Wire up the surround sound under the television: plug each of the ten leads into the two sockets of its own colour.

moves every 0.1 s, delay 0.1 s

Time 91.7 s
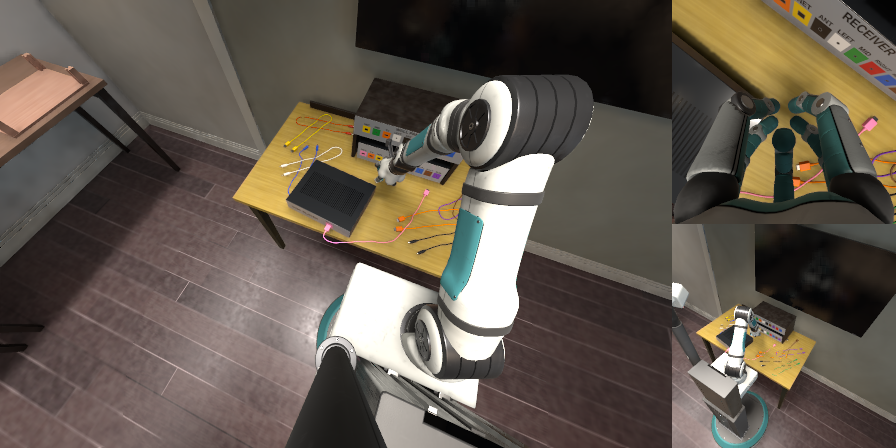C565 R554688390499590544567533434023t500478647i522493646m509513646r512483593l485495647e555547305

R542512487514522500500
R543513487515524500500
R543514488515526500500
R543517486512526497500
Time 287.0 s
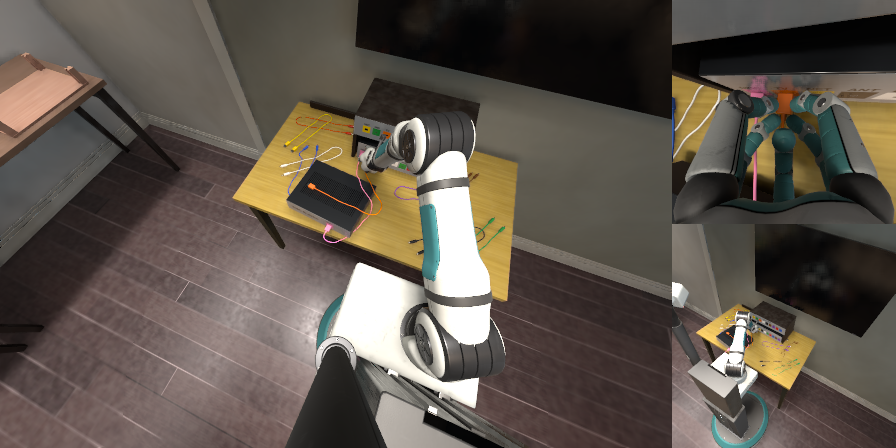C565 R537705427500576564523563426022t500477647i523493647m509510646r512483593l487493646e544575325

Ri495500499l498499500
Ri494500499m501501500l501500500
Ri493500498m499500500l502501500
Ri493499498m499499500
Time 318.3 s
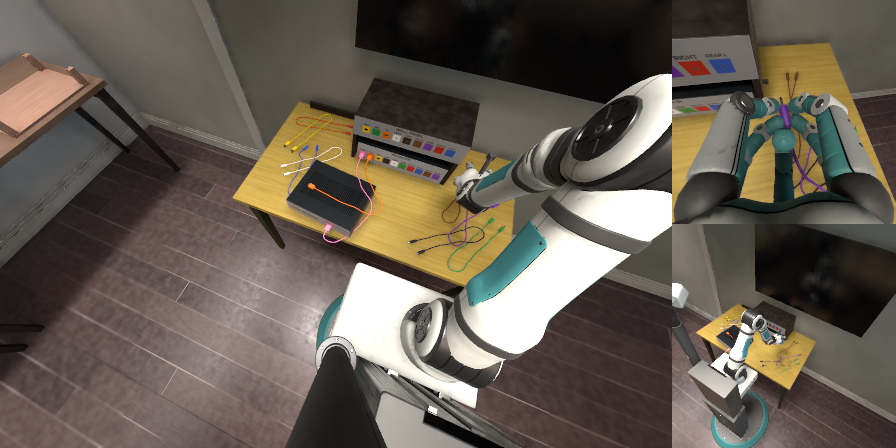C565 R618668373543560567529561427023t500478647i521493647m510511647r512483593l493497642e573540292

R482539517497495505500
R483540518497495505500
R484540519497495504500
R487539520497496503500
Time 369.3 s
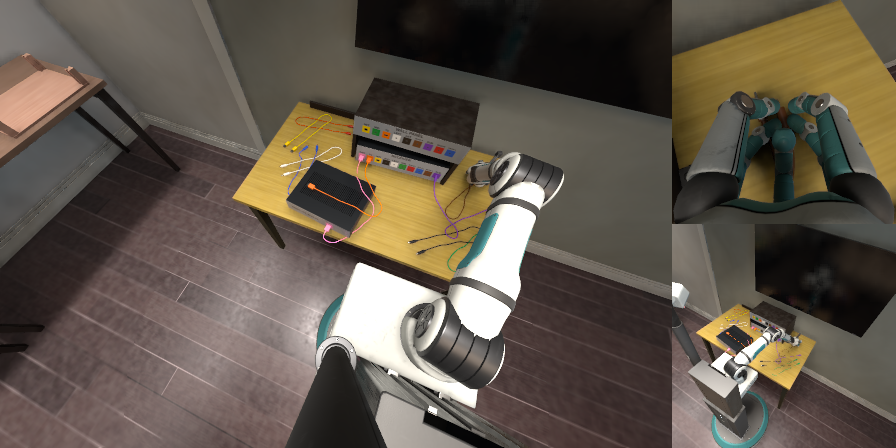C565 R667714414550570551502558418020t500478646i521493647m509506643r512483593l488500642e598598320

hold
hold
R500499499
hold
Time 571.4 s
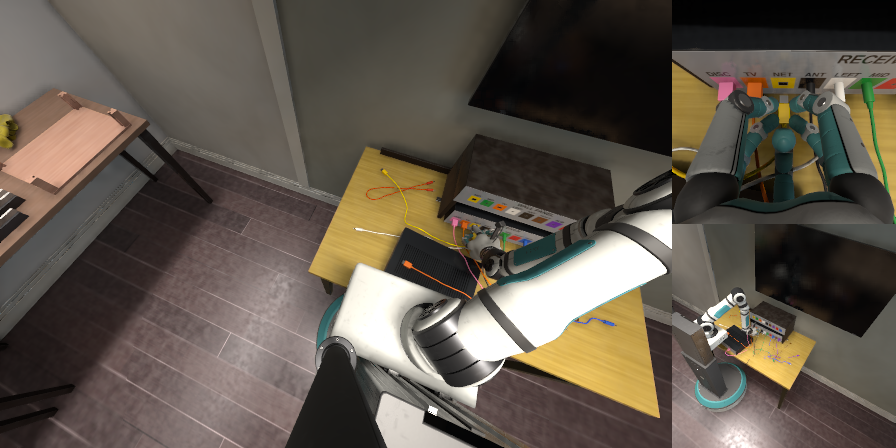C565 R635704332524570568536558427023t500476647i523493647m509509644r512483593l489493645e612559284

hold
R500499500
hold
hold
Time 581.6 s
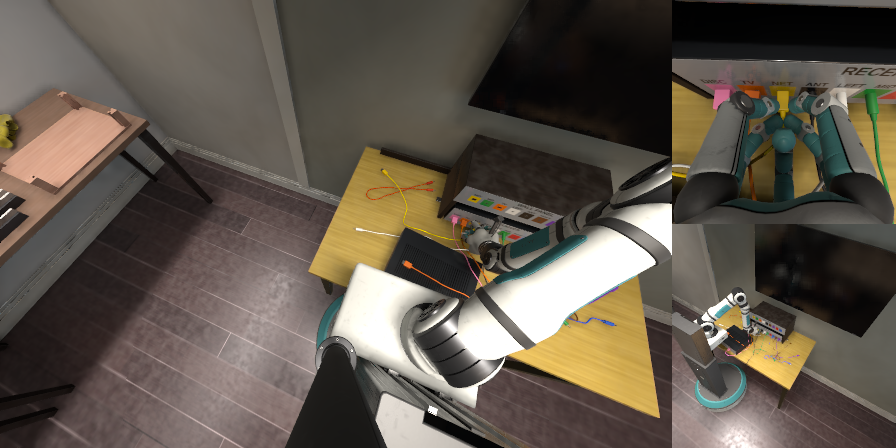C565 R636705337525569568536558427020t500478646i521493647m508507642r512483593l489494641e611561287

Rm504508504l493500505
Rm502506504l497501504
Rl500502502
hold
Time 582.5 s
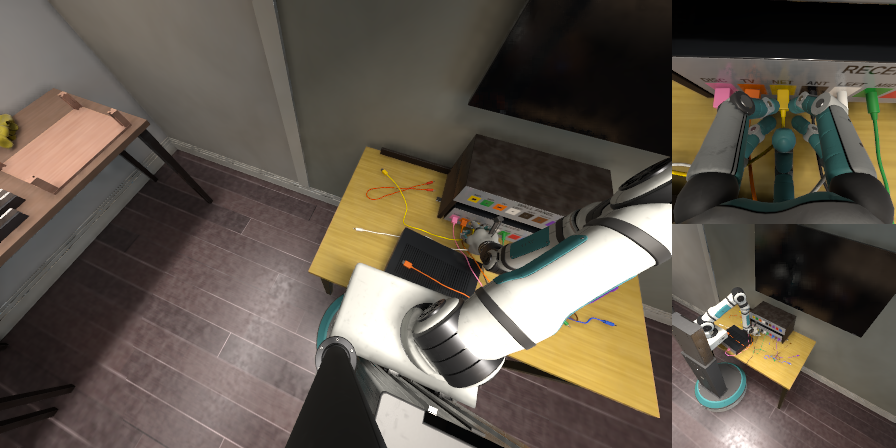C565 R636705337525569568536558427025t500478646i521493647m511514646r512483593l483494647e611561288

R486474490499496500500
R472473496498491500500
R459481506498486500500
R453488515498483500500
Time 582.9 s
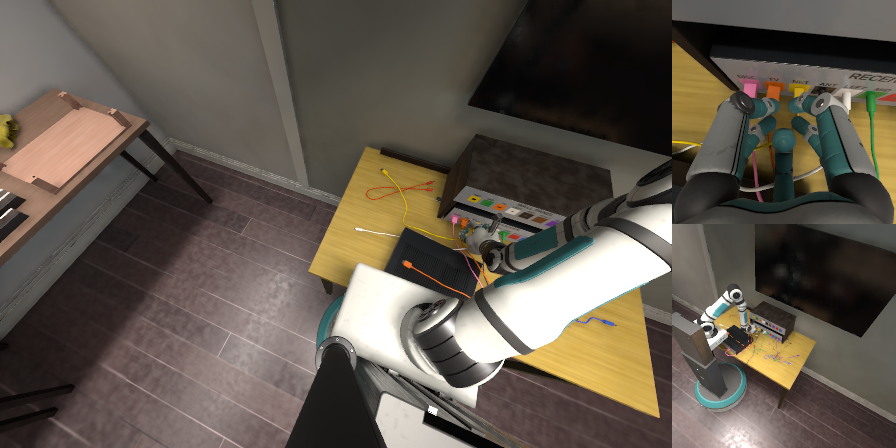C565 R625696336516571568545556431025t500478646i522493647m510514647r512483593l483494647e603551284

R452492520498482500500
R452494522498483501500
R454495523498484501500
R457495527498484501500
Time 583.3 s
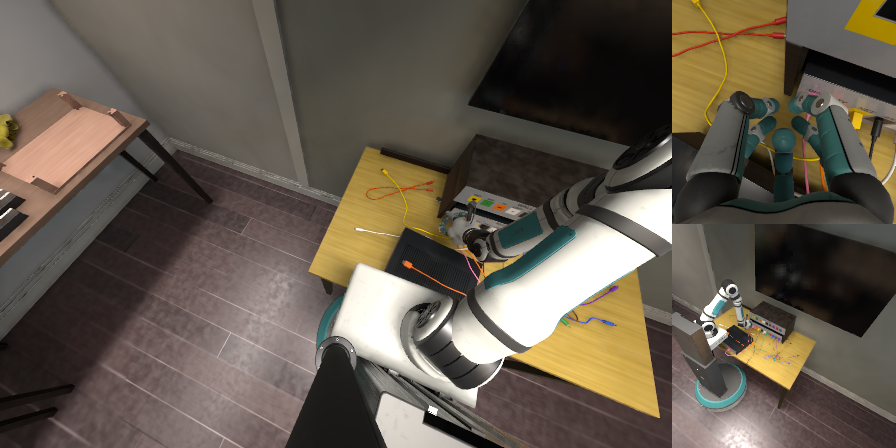C565 R603693346499574568561554442025t500478646i522493647m510514647r512483593l483494647e592547290

R460496532499483501500
R464497536499484500500
R467498540499485500500
R469499542498486499500
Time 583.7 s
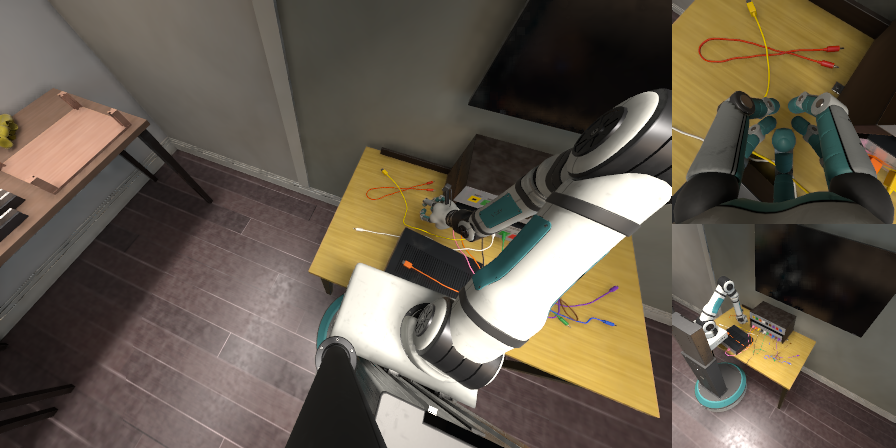C565 R587692362483575564573553457025t500478646i522493647m510515647r512483593l483494647e583547297

R472499543498487498500
R474499544499489497500
R475500545500490498500
R478501547502489500500
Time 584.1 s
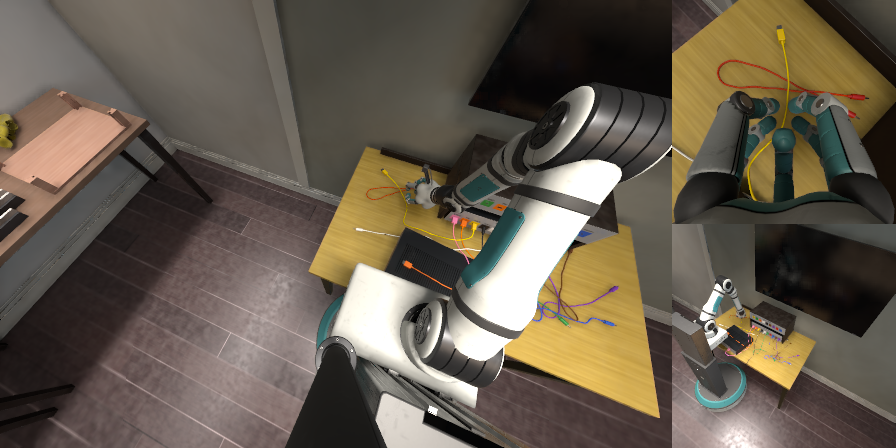C565 R574693381475578558582549470025t500478646i522493647m510515647r512483593l483494647e576551305

R482502548504488502500
R482504547505488505500
R480504546505488506500
R475502542504491505500
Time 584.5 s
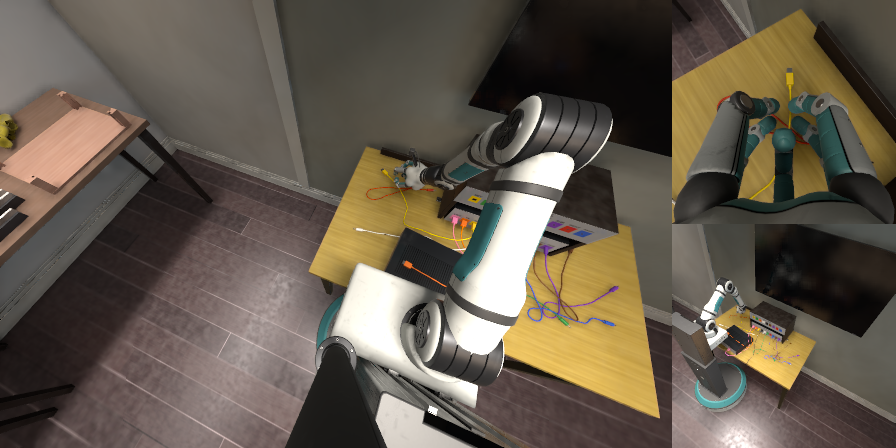C565 R565695402460573556583555488025t500478646i522493647m510515647r512483593l483494647e574563315

R470499537502495504500
R470497529501497503500
R476496521
R487496511
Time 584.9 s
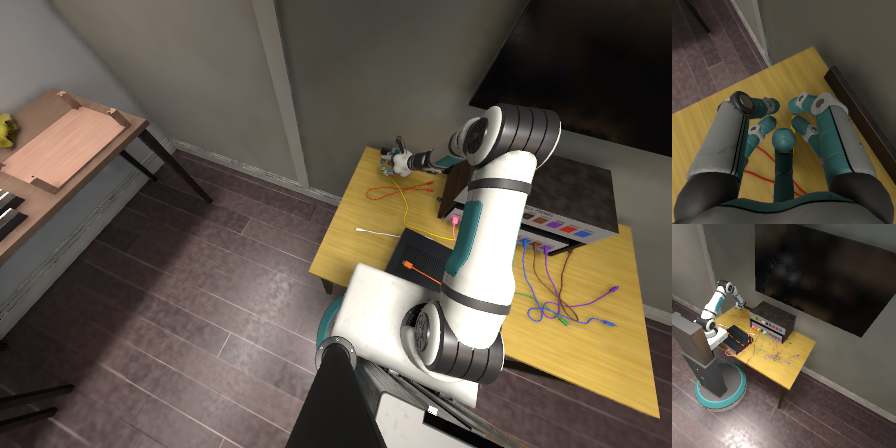C565 R553694416454570555581558493025t500478646i522493647m510515647r512483593l483494647e569569321

hold
hold
R501499498501500500500
hold
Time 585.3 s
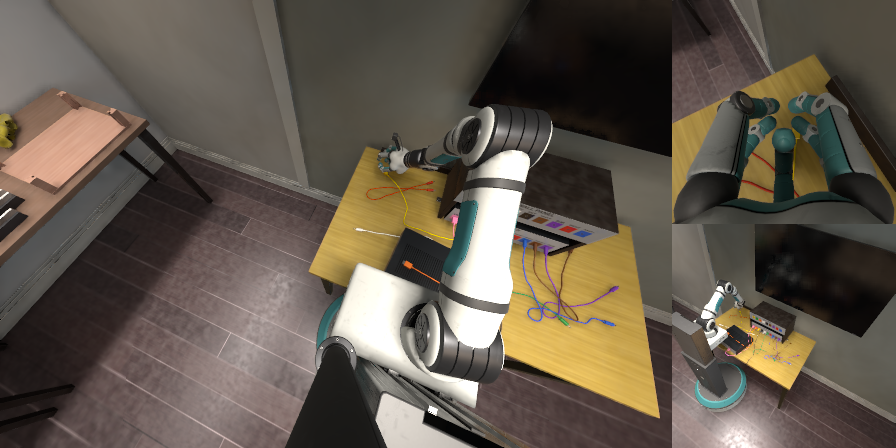C565 R552694417455570555581558494025t500478646i522493647m510515647r512483593l483494647e568569321

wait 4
R501499498
hold
R501498499
hold
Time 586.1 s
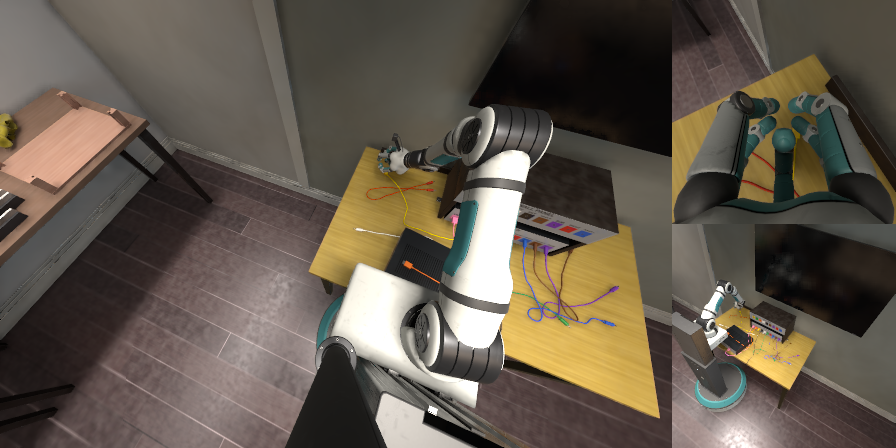C565 R552694417455570556581558494025t500478646i522493647m510515647r512483593l483494647e568569321

hold
B496499500
B484497499
B468494498
B457493498
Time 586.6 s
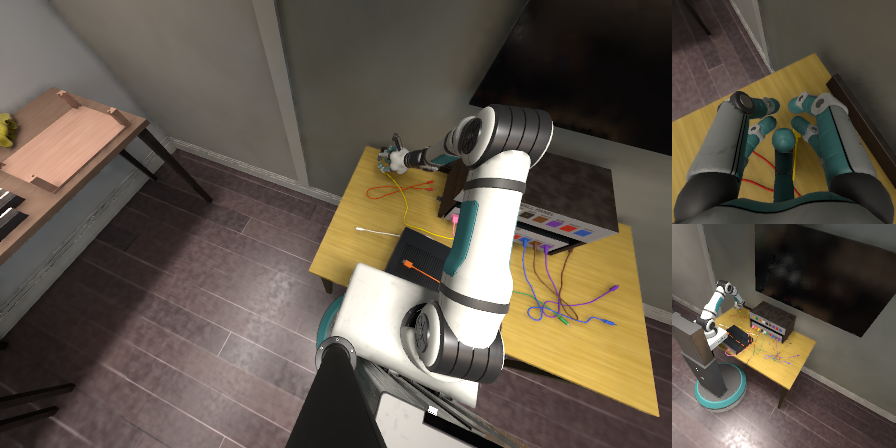C565 R551695416454570555581558493025t500478646i522493647m510515647r512483593l483494647e568569316

B455492498
B463494498
B478496499
hold
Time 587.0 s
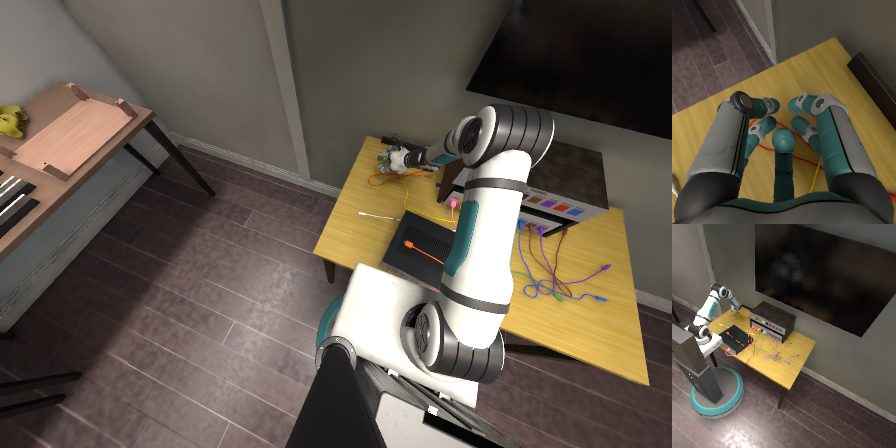C565 R552693418455569556581558494025t500478646i522493647m510515647r512483593l483494647e569569322

hold
hold
hold
hold
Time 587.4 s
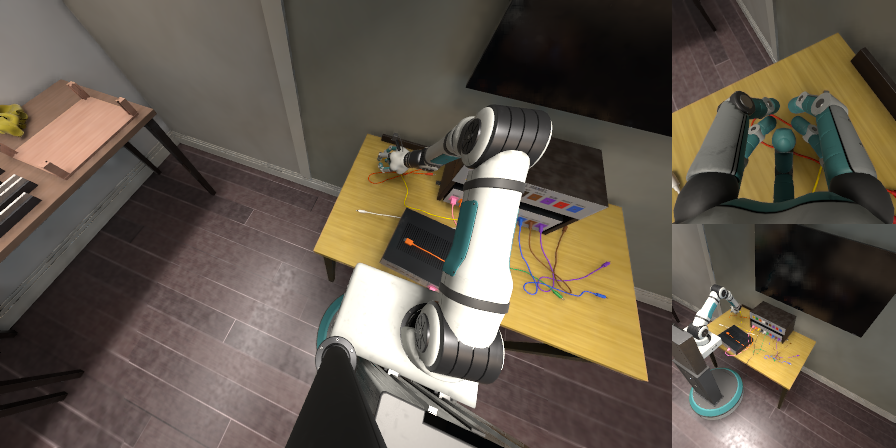C565 R552694417454570555581558494025t500478646i522493647m510515647r512483593l483494647e568569320

hold
hold
hold
R503485500
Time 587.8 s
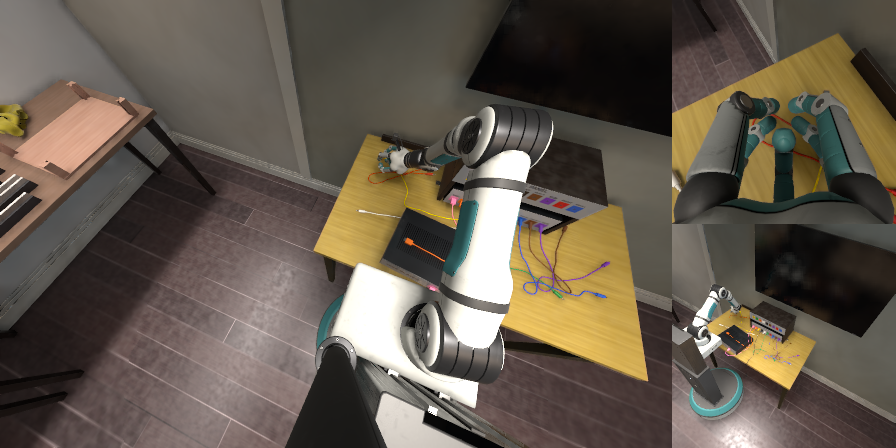C565 R552694417455570556581558494025t500478646i522493647m510515647r512483593l483494647e568569321

R507475502499500499500
R518489508499501499500
R529511515499501499500
R530527514500500500500
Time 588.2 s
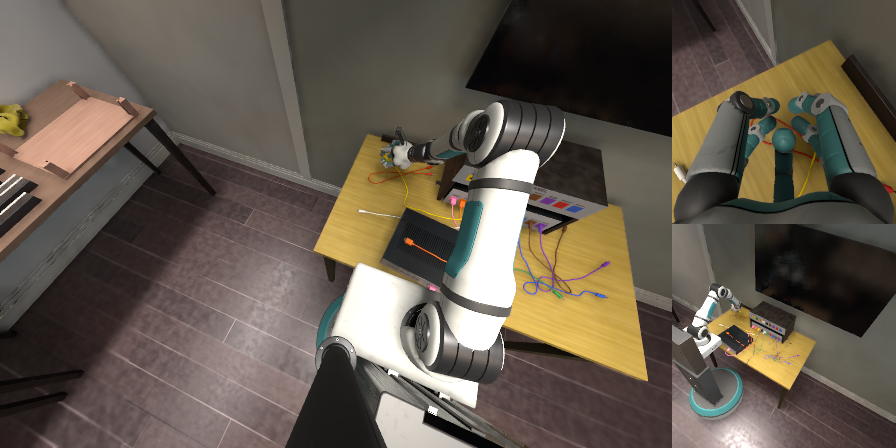C565 R557690420456571555582557492025t500478646i522493647m510515647r512483593l483494647e572570321

R524532510502500501500
R514531504502500501500
R505524500501500501500
R502513498
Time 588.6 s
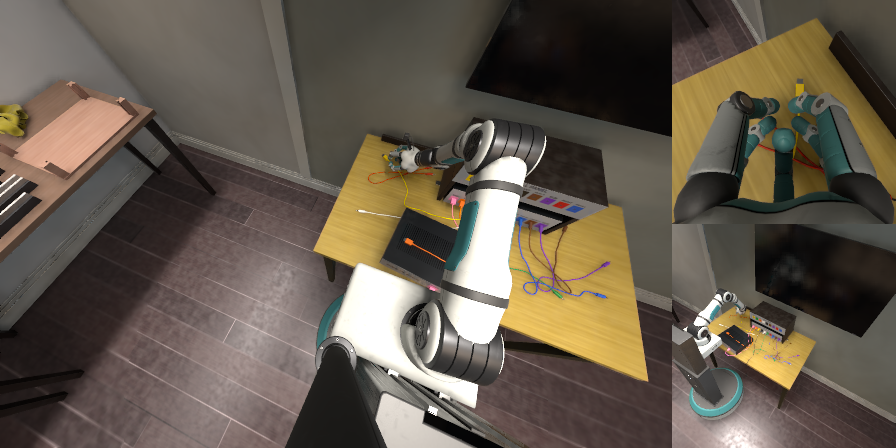C565 R565703424455570556581558493025t500478646i522493647m510515647r512483593l483494647e576582325

hold
hold
R500499499
hold
hold
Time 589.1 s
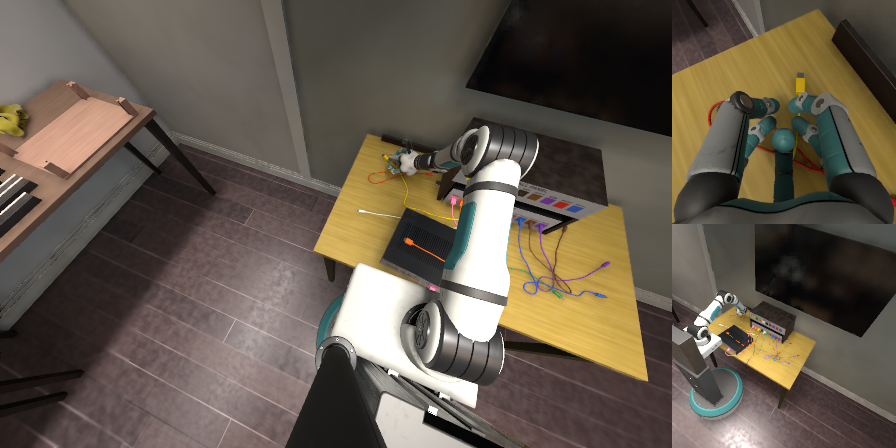C565 R566705424455569556581558493025t500478646i522493647m510515647r512483593l483494647e576583326

hold
R497504514500502500500
R493510529500503500500
R491513535500504500500
R493511533501504500500
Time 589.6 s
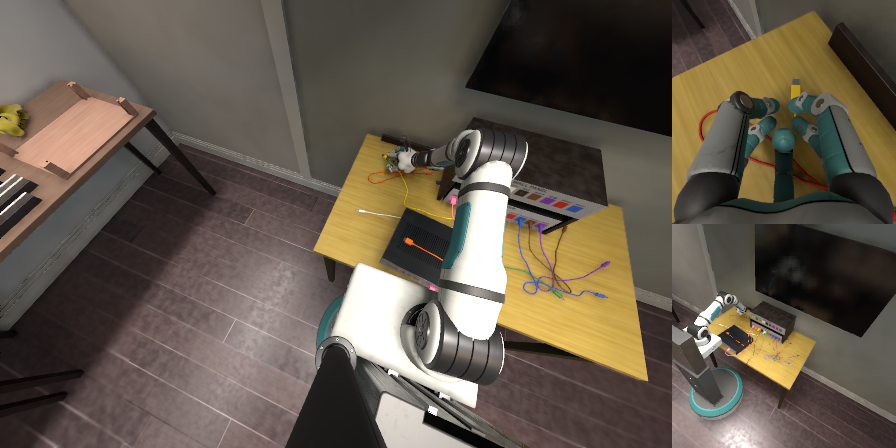C565 R564709432456570557581558491025t500478646i522493647m510515647r512483593l483494647e574592329

R496509519
R499507505
R500505500
R501503499
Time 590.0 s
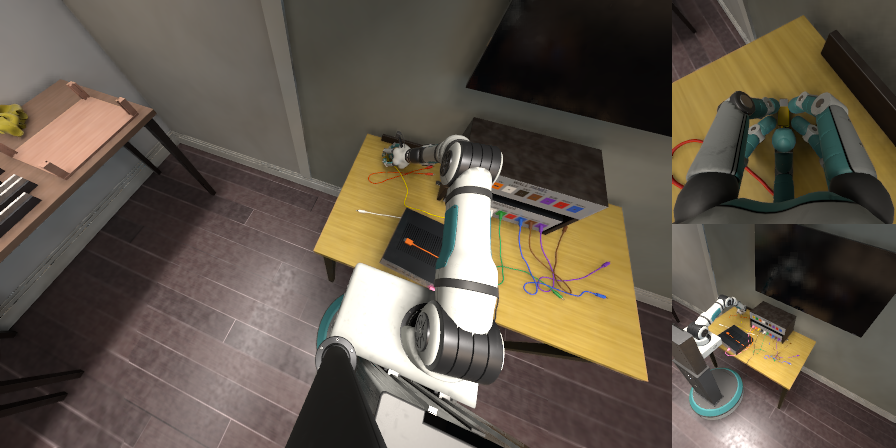C565 R562713439458569558580558489025t500478646i522493647m510515647r512483593l483494647e573599331

hold
hold
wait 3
Rm492489494l513504494
Rm490487491l516505491
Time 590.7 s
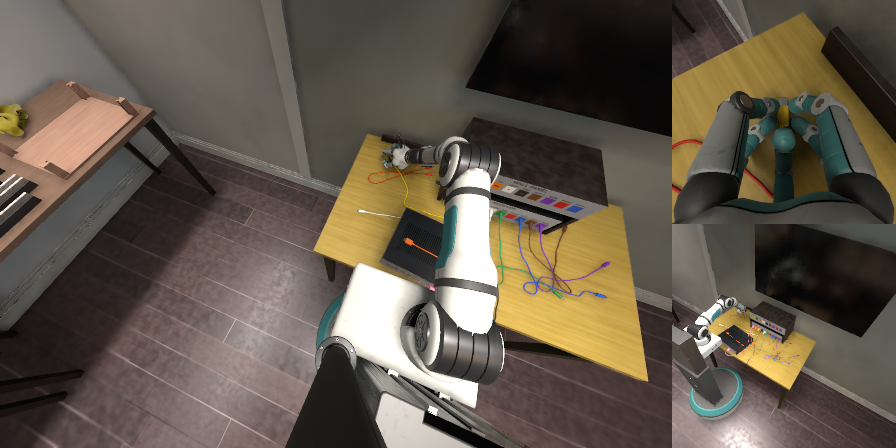C565 R562714439458569559581558489025t500478646i522493647m510514647r512483593l483494647e573599331

Rm491487490l515505490
Rm490488490l515507490
Rm489489491l513509491
Rm488490491
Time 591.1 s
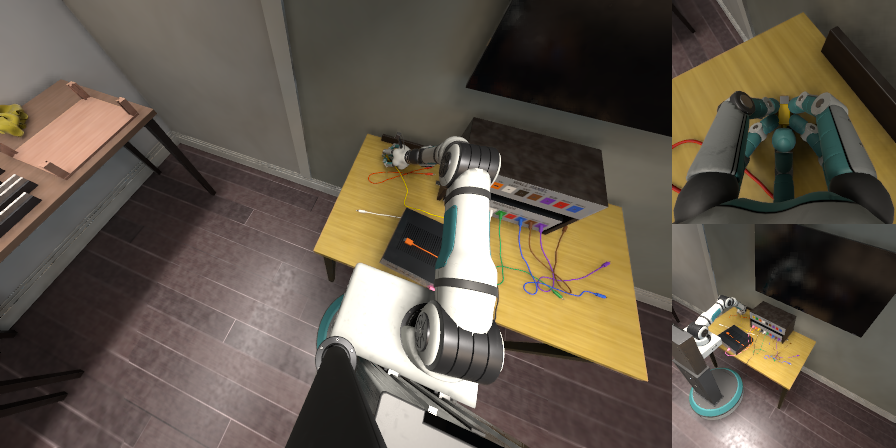C565 R562714439458569559581558489022t500478646i522493647m510509644r512483593l489493644e573599331

hold
hold
hold
R500485499
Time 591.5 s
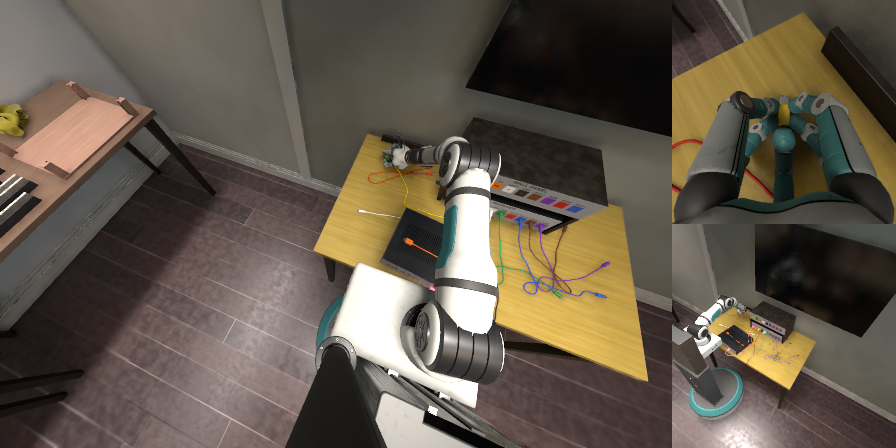C565 R562714439458569559581558489022t500478646i522493647m509509644r512483593l489494644e573599331

R500471497498501500500
R503467486493503498500
R506471474487505496500
R510476468484508494500
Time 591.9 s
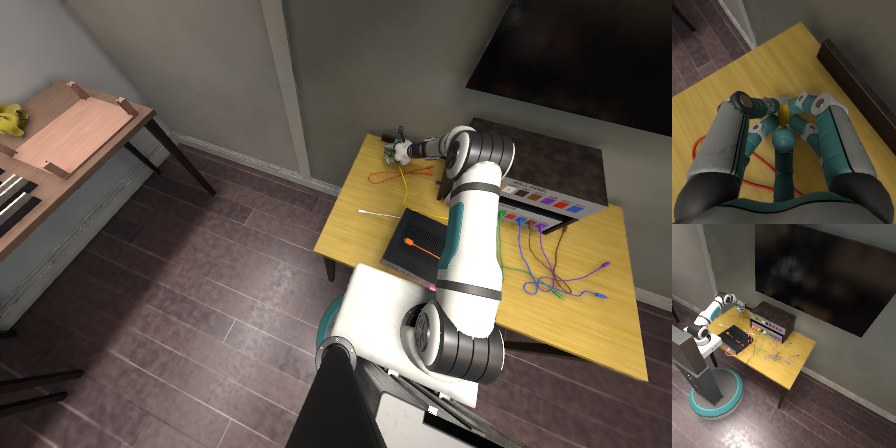C565 R563702434462576553581554480022t500478646i522493647m509509644r512483593l489494644e571585327

R514481465483511492500
R517480465486513490500
R518477468490513489500
R517473471493513490500
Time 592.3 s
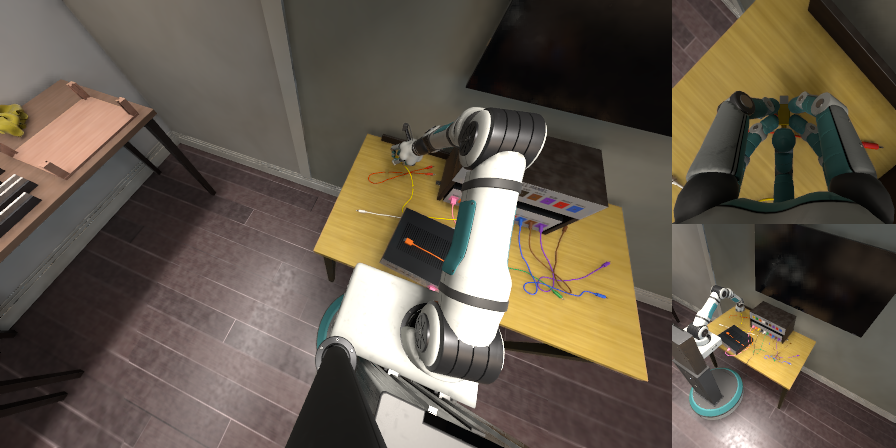C565 R571694420482589542582537456022t500478646i522493647m509509644r512483593l489494644e568568320

R515470473496513490500
R512469475500513491500
R509468477502512493500
R507469476503510495500
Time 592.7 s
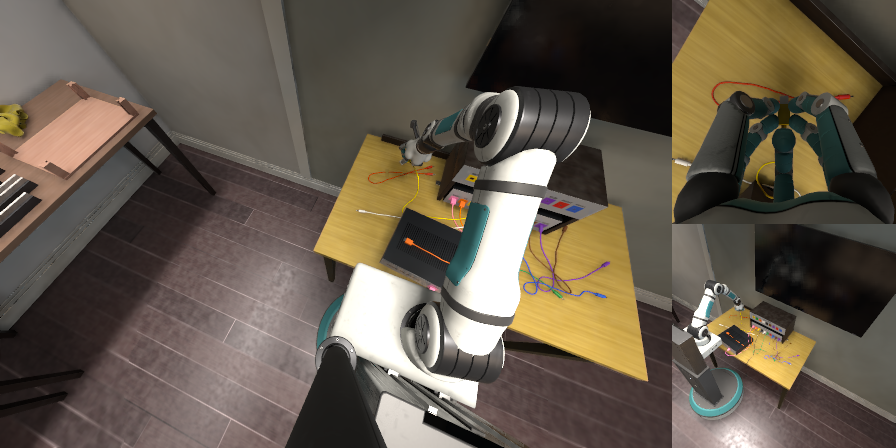C565 R577681409501591542575527440022t500478646i522493647m509509644r512483593l489494644e564553310

R505472474503508497500
R503477473503507499500
R502480472503505500500
R503485472502504501500
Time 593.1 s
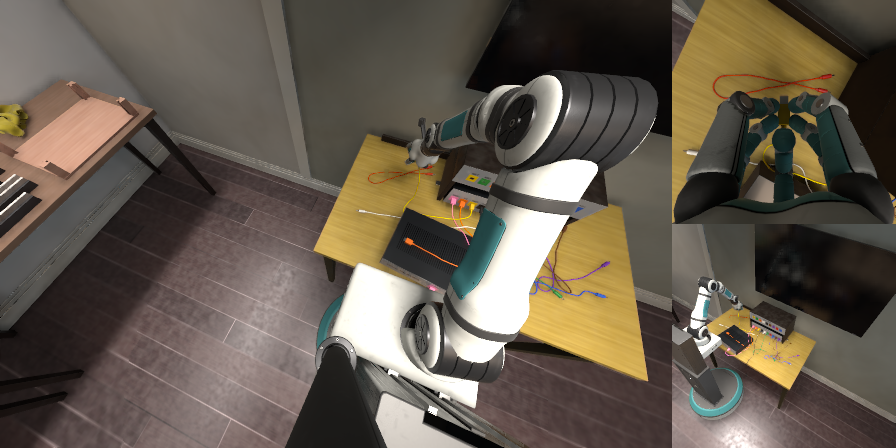C565 R578670398508588546570528434022t500478646i522493647m509509644r512483593l489494644e562542298

R504488472502504501500
R505491473501504501500
R506492473501504501500
R508493473501504501500
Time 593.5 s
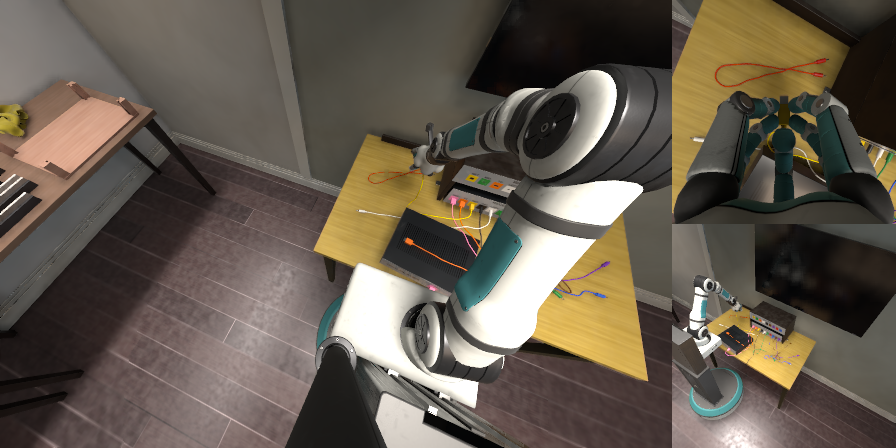C565 R580666387510587548565531431022t500478646i522493647m509509644r512483593l489494644e562536289

R508494472500503501500
R508495472500503501500
R509495473500504500500
R510496473500504500500
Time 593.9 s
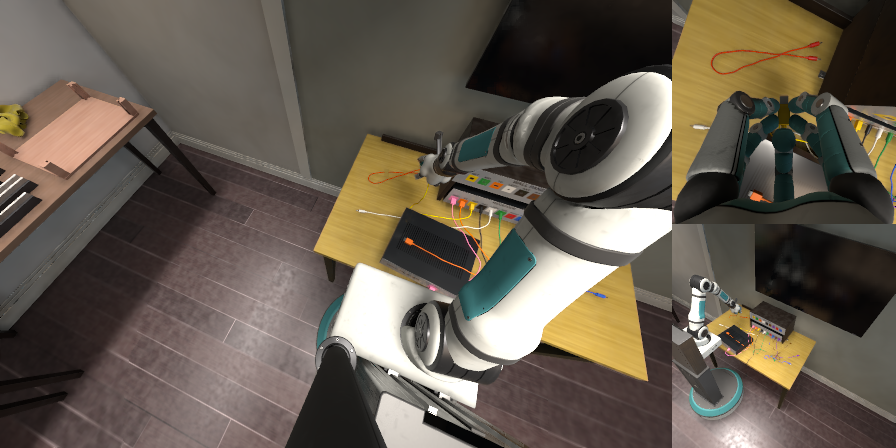C565 R583664375511587548561532428022t500478646i522493647m509509644r512483593l489494644e562532280

R509496475500503500500
R506497484500502500500
hold
hold
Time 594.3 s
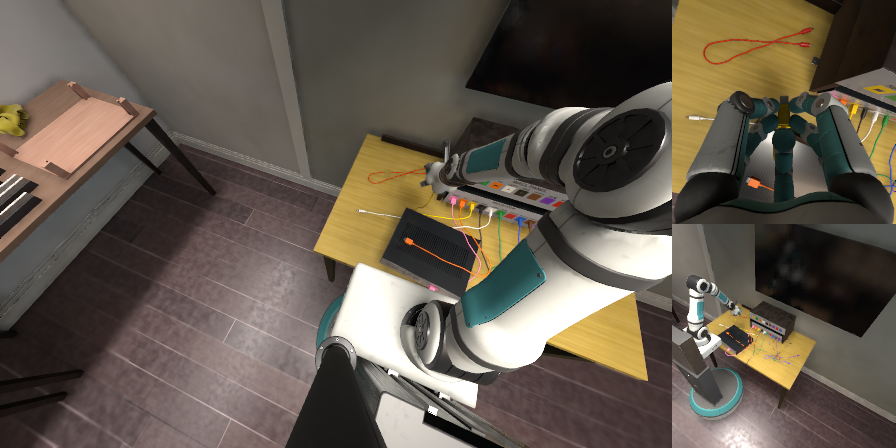C565 R586663369513587548559532426022t500478646i522493647m509509644r512483593l489494644e561530276

R501499499
R502499497
R505498487500502500500
R508497478500504500500
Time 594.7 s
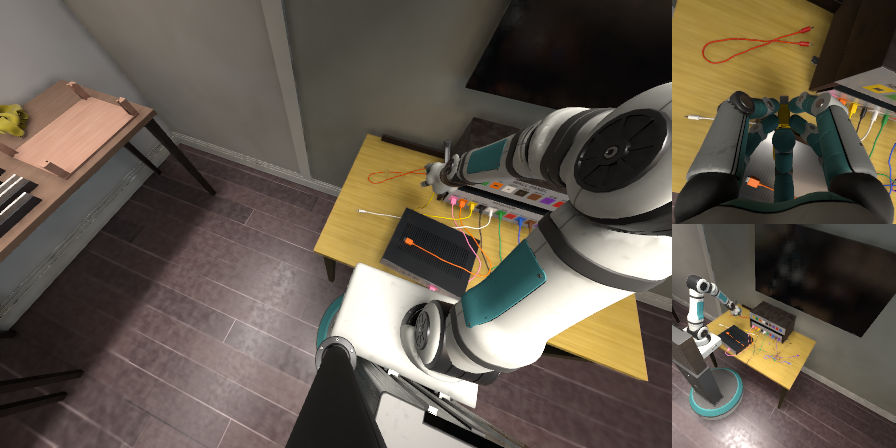C565 R586663366513587547558532425022t500478646i522493647m509509644r512483593l489494644e561530274

R511496474501504500500
R513496473501504500500
R515497474501505500500
R517498476501506500500
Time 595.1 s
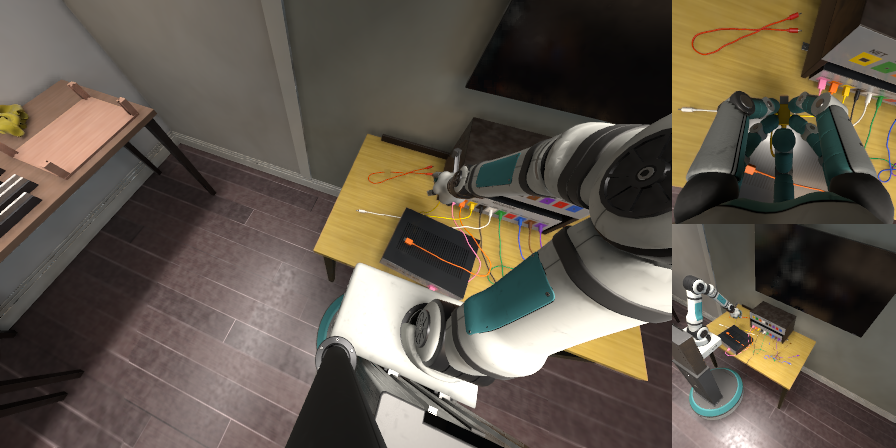C565 R592662356517586548553533422022t500478646i522493647m509509644r512483593l489494644e561527267

R520498480502507499500
R524498485504507499500
R527498492505507498500
R529499498506507498500
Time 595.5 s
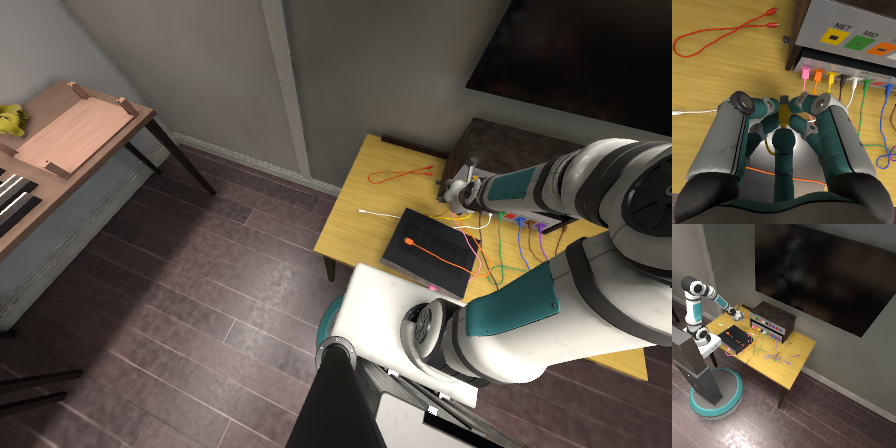C565 R601661350523583550545537419022t500478646i522493647m509509644r512483593l489494644e562527264

R528500504506506498500
R527501509507505498500
R526502513509505499500
R525503518511504501500
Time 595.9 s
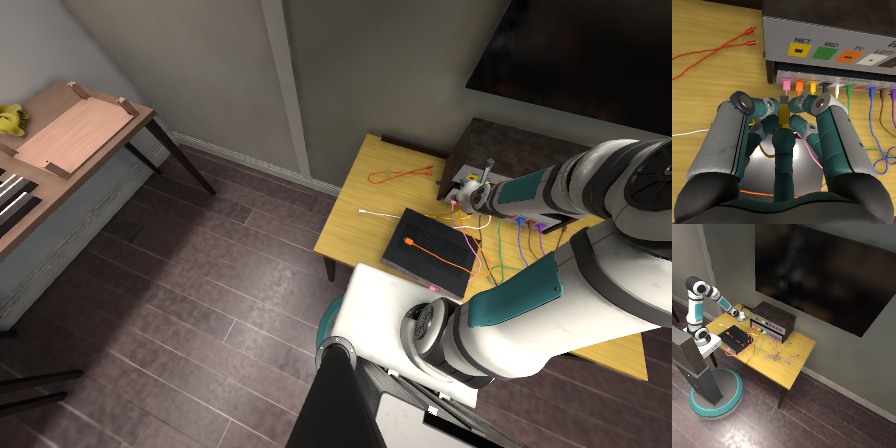C565 R613662354529577557539545420022t500478646i522493647m509509644r512483593l489494644e567529269

R520507521511503503500
R516511522510502504500
R510513519507501503500
R505512514503500502500
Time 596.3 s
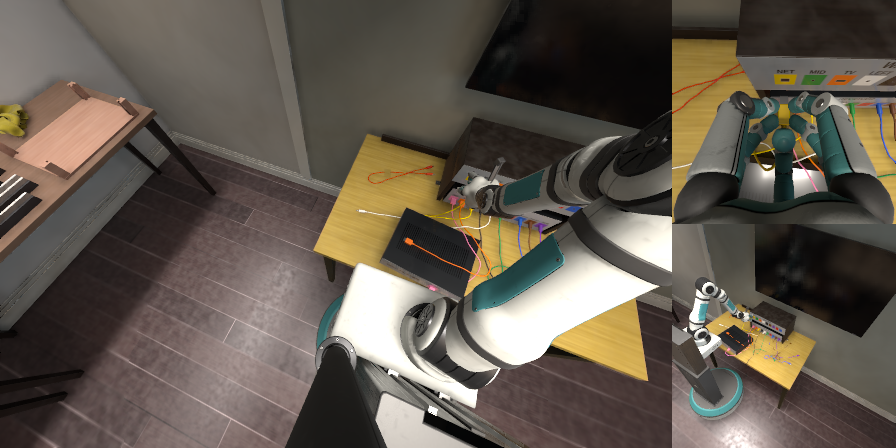C565 R620666364527570566534557425022t500478646i522493647m509509644r512483593l489494644e575534280

R502507507
hold
hold
hold
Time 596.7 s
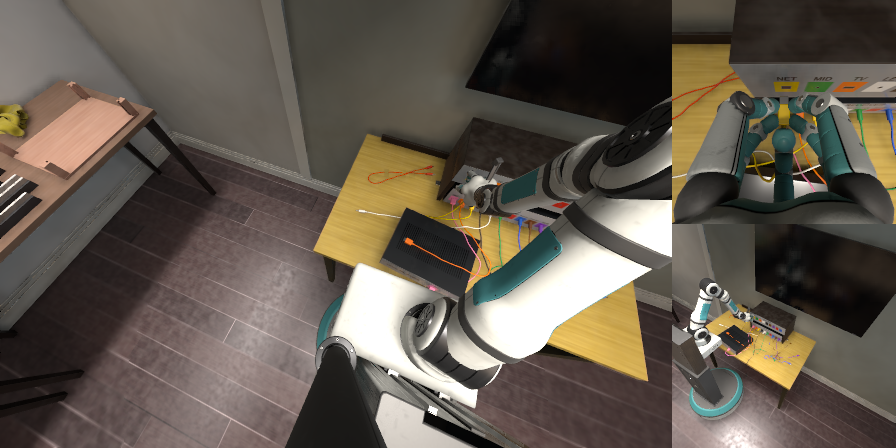C565 R620668366527570567534558426022t500478646i522493647m509509644r512483593l489494644e577536282

hold
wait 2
R503500502501499500500
R506501505
R506501505
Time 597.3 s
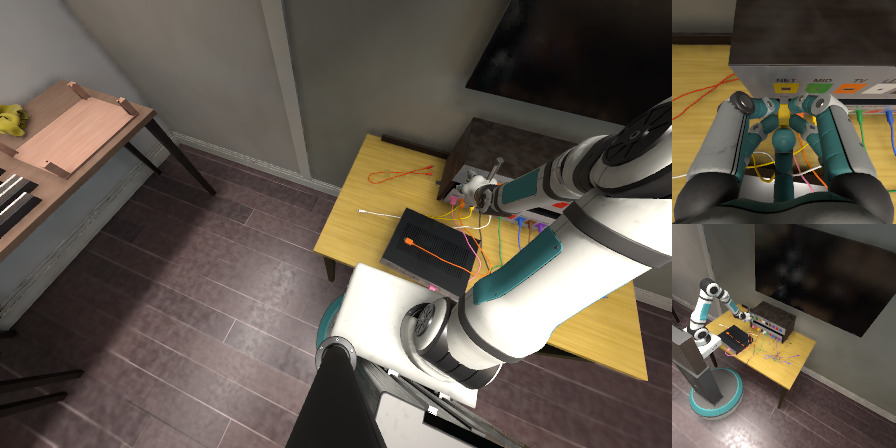C565 R621669367526569567534559427022t500478646i522493647m509509644r512483593l489494644e578537283

R503499504501500500500
R502499503
R502499503
R501499502
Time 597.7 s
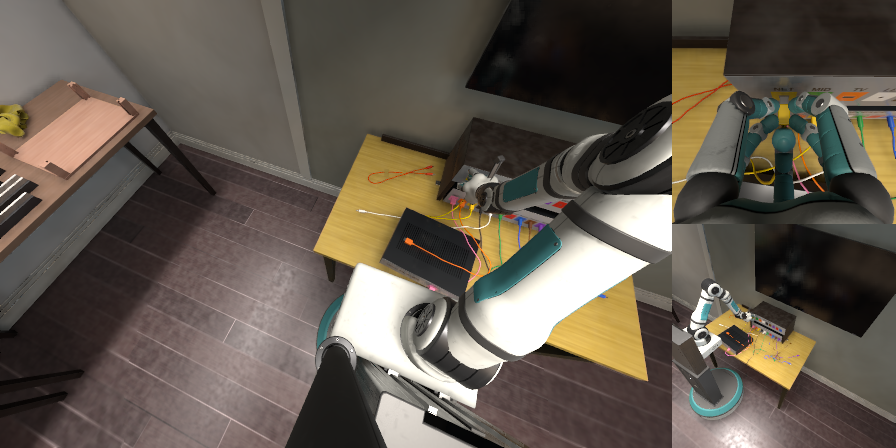C565 R622669369526569568534559427022t500478646i522493647m509509644r512483593l489494644e579537284

hold
hold
hold
hold
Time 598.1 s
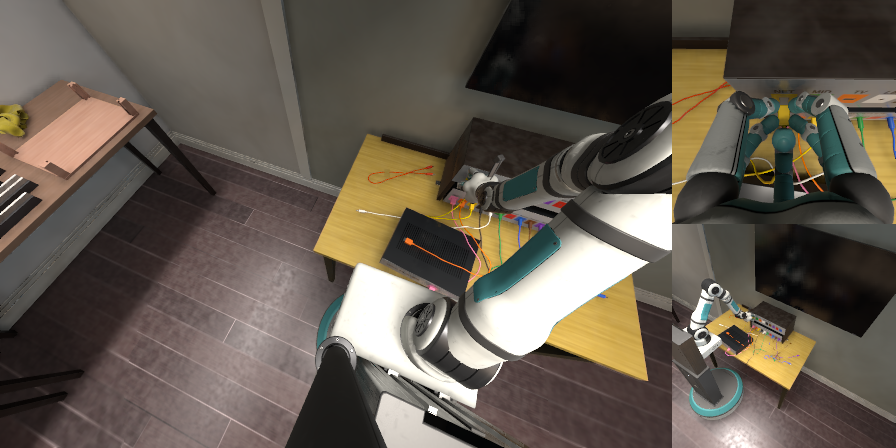C565 R622669370526569568534559427022t500478646i522493647m509509644r512483593l488494644e579537284

hold
hold
hold
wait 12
R502499501502500505500
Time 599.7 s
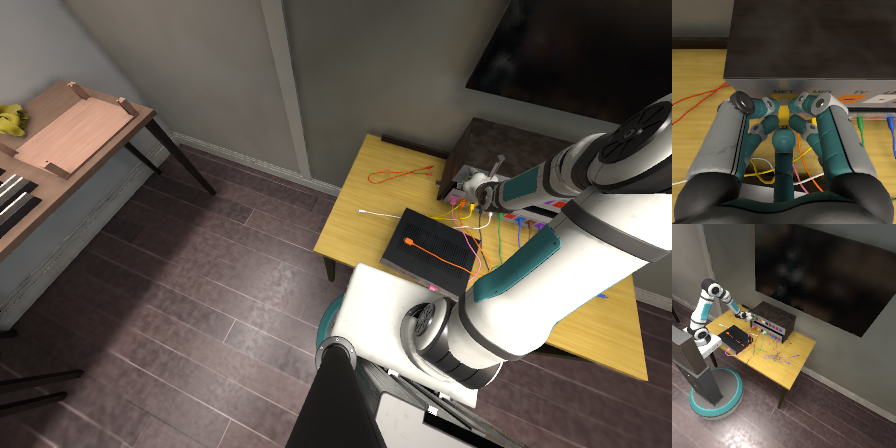C565 R622669370526569568534559427022t500478646i522493647m509509644r512483593l488495645e578537284

R503499502503500508500
R503499501502500506500
hold
hold
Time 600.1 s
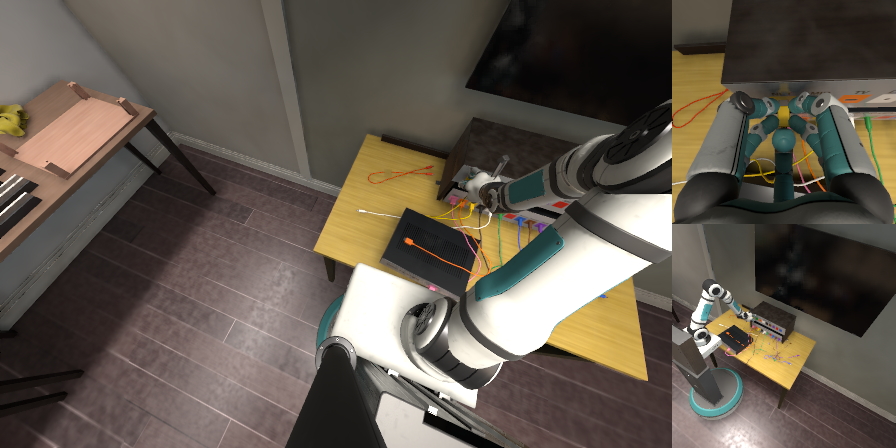C565 R623669370521569570529563429022t500478646i522493647m509509644r512483593l488495645e580538284

hold
hold
R500500502501502501500
R500500504502505502500
